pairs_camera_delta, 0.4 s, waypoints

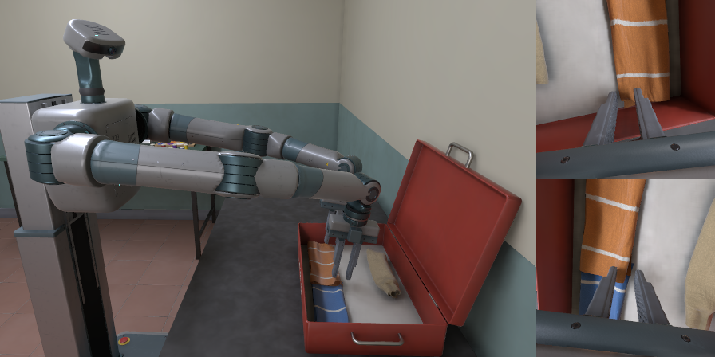R 208 267 1034, -14 93 33, 99 15 0, 28. L 217 208 1236, -14 94 31, -99 -15 0, 27. Base. Camera 625, -1 -95 -31

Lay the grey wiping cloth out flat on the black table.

R: position x=+0 y=-42 z=-15 rotation rx=-0.1 ry=+1.6 rz=-5.0 | L: position x=+0 y=-48 z=-15 rotation rx=-0.3 ry=+1.6 rz=-4.8 | base forward=+0 left=+0 turn_left=+0.0
